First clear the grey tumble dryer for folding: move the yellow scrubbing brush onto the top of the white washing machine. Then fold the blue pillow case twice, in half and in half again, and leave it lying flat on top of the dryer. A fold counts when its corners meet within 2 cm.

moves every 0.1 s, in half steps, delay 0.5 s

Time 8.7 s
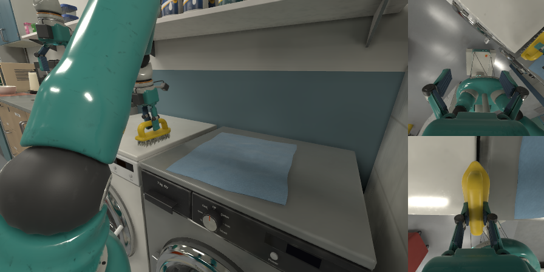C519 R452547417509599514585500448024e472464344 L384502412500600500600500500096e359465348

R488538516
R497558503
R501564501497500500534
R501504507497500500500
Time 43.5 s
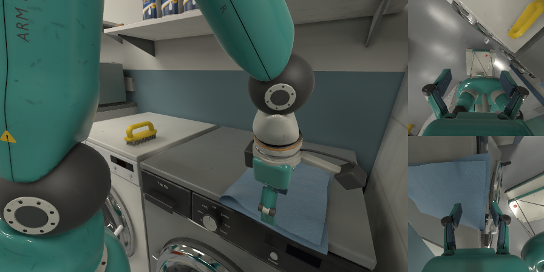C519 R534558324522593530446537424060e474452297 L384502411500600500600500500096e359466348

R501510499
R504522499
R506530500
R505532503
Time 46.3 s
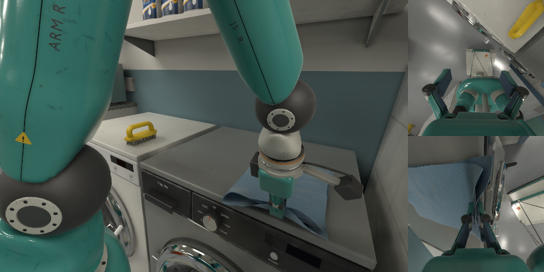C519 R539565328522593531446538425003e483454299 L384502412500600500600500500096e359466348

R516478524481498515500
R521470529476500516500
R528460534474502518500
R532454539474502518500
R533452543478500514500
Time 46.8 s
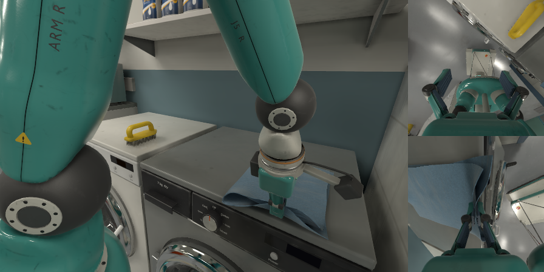C519 R539565328522593530446537424003e483454299 L384502411500600500600500500096e359466348

R533452546485500511500
R533452546491500508500
R533452546
R536454549
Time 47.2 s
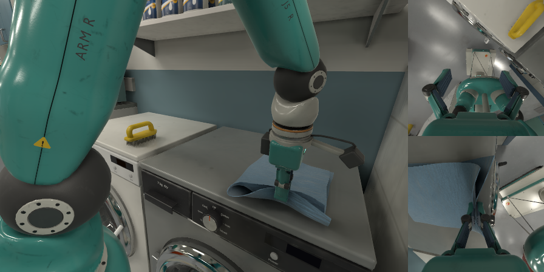C519 R543558335509599513443516419003e489456301 L384502411500600500600500500096e359466348

R535458551
R539472556
R542486559
R542502559
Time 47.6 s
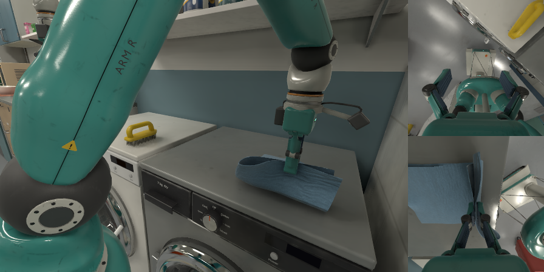C519 R551548345500600501442501418003e497460307 L384502412500600500600500500096e359465348

R542516556
R540530553
R537540550
R533548546
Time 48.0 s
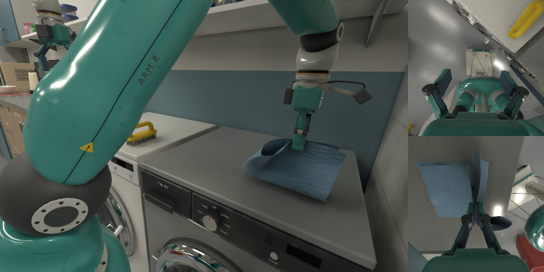C519 R559540357500600500442500418003e503465314 L384502411500600500600500500096e359465348

R529552541
R526556538
R525558534
R521552527
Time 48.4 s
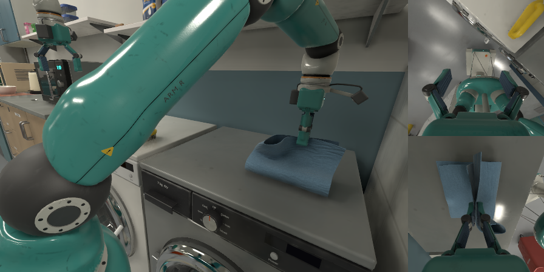C519 R568543369499600500442500418003e512476325 L384502412500600500600500500096e359465348

R515540519
R507522510
R503506503
hold
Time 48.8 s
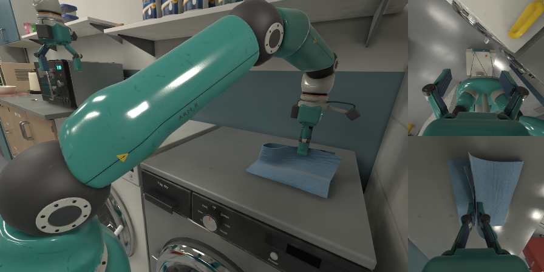C519 R574555379499600500442500418003e519488334 L384502412500600500600500500096e359465348

hold
hold
hold
hold
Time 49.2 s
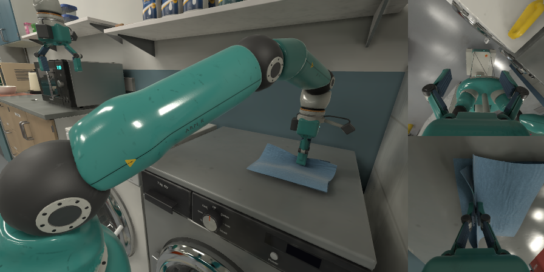C519 R578564383500600500442500418003e522497338 L384502412500600500600500500096e359465348

R505502506506500495517
R509502513512500489537
R512502516515500489500
R513500515515500489540
R513496515515500489540
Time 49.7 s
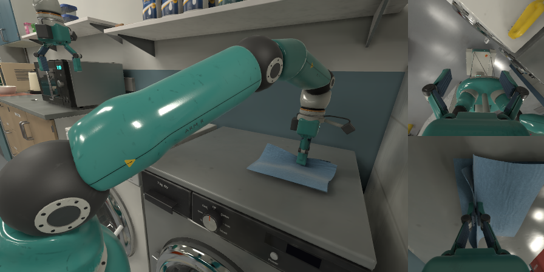C519 R578564383500600501442500418003e522497338 L384502411500600500600500500096e359466348

R511490515515502489540
R511480512510502493500
R507468510503500497522
R492454510499500501500
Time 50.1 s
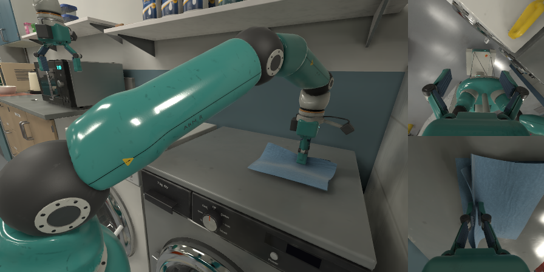C519 R579564386505600508443509419010e521494337 L384502411500600500600500500096e359466348

R476444506497500503514
R455438500493500504500
R437436495491500505517
R432438494491500508500
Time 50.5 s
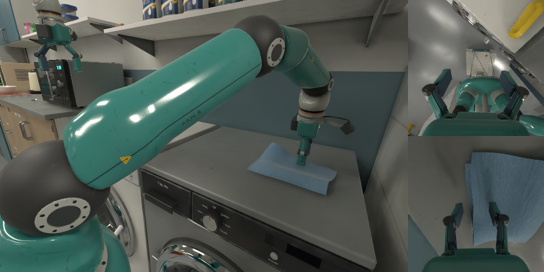C519 R582563389512598516443520420055e520491335 L384502412500600500600500500096e359466348

R440442492491498508510
R455456495494500505500
R470470497496500504500
R483484499
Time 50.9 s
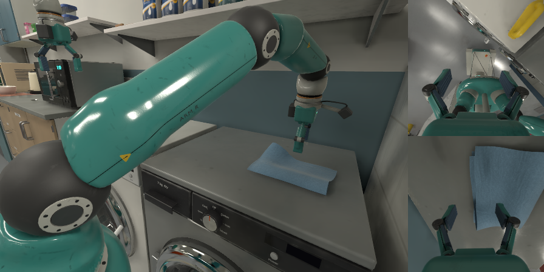C519 R577552390510598514443518420082e517487335 L384502412500600500600500500096e359466348

hold
hold
hold
R515504489501500499491
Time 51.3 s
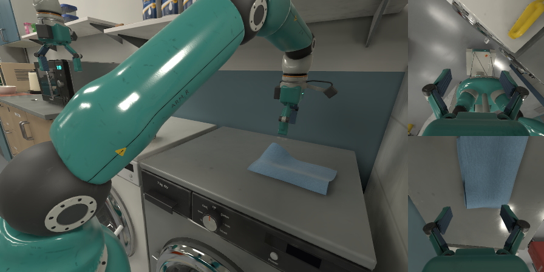C519 R564540389506599509442511419096e511478333 L384502412500600500600500500096e359466348

R531512478504500496469
R553520463509500495500
R569526454510500493460
R579530448512498492460
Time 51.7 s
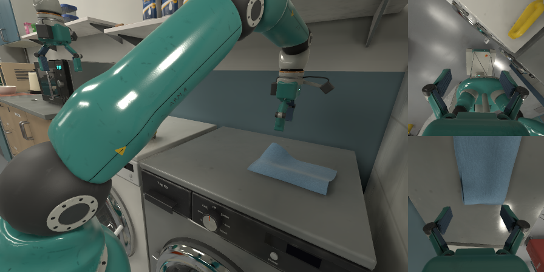C519 R562538389505600507442509419096e510478333 L384502412500600500600500500096e359466348

R582534445512498492460
R584534444510500491461
R584534446512500489460
R578542452512500492472
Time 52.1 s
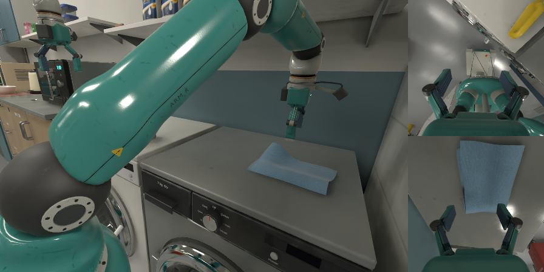C519 R570542384508599512443514419078e512478330 L384502412500600500600500500096e359466348

R569552460510500493500
R547558474
R523556490
R508544500500500497500
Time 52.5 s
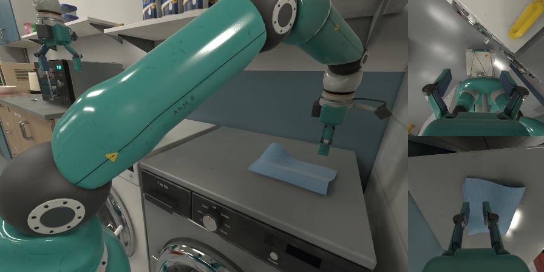C519 R589550372514597520445524420021e519482324 L384502412500600500600500500096e359466348

R501530504
R495514510
R492504518
R492500521
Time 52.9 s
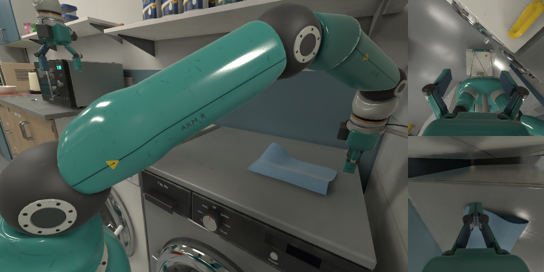C519 R601562365517595526446531422000e526491321 L384502411500600500600500500096e359466348

R493498519
R493498519
R492496521
R490498519
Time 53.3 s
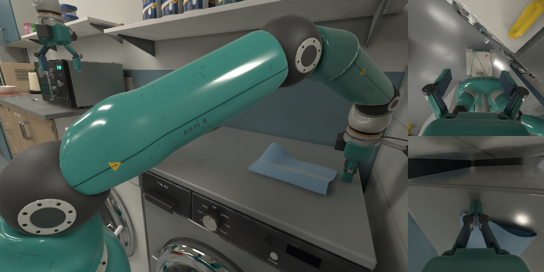C519 R601568366518595526446531422000e528494322 L384502411500600500600500500096e359466348

R493498517
R504496507
R514492495
R516482485
